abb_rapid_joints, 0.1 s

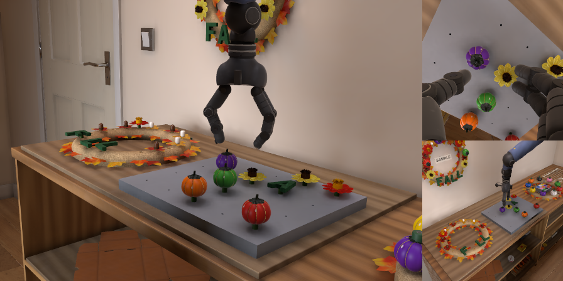R joints 122 41 -146 106 -52 13 -137, 746 -372 136, 1 -1 -100, 26 -97 1, 68, tips 0 -46 176, 15 44 178, -15 44 178. Torso joints 749. Camera -162 -802 372, 85 47 -24, 49 -87 3
MoveAbsJ [122.0,40.9,-145.6,106.3,-52.3,12.8,-136.6], vmax, fine, tool0;
g_MoveTo 68.4;
Set_thumb [0.0,-46.4,176.5];
Set_index [15.2,44.4,177.6];
Set_middle [-15.2,44.5,177.8];
Set_torso [748.9];

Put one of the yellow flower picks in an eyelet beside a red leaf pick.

MoveAbsJ [118.8,46.5,-142.4,106.4,-55.7,9.4,-145.4], vmax, fine, tool0;
g_MoveTo 68.8;
Set_thumb [0.0,-46.7,176.2];
Set_index [15.2,44.1,177.7];
Set_middle [-15.2,44.8,177.9];
